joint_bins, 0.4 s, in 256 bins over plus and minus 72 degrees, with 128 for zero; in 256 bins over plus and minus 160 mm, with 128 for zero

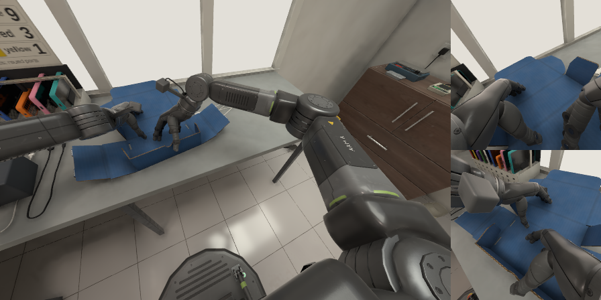R joints 97 31 -85 83 103 -59 37, 555 -16 41, -50 39 -77, 84 43 -32, 96, tips 15 -11 122, 24 106 124, 6 106 125, -10 40 66, -21 39 60. L joints 109 28 -110 87 44 -38 92, 689 52 29, 21 -32 -92, -97 2 -23, 96, tips 15 11 122, 21 -106 124, 4 -106 125, -12 -107 122, -29 -105 102. Torso joints 141. Base. Head -24 40. Camera 182 -34 448, 53 -31 -79, -40 -91 9

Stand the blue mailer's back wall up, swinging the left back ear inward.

128 128 128 129 128 128 128 229 128 129 128 128 128 128 128 128 128 128 128 128 128 128 128 145 128 129 123 181 113 99 255 127 131 128 128 128 128 128 128 128 128 128 128 128 128 128 128 128 128 128 128 128
